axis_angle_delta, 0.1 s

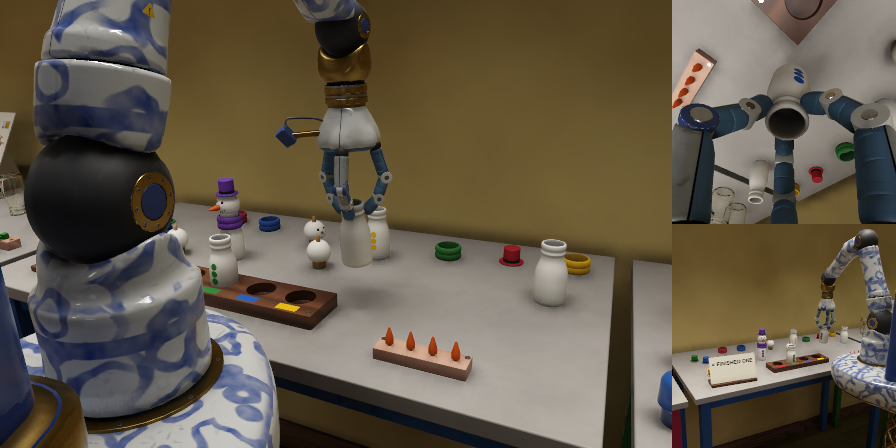R 415 -174 170, 0 -2 -100, 98 -18 1, 28, tips 0 -19 145, 21 12 146, -20 12 146. Base. Camera -333 -240 392, 94 12 -31, 11 -99 -4

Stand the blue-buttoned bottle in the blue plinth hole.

position: 0.9 3.0 0.0; rotation: -0.02 0.08 1.00 18.4; gripper: 1.3; thumb: 0.0 1.8 -0.9; index: -2.7 -1.3 -1.6; middle: 2.4 -1.5 -1.4
base: 0.0 0.0 0.0
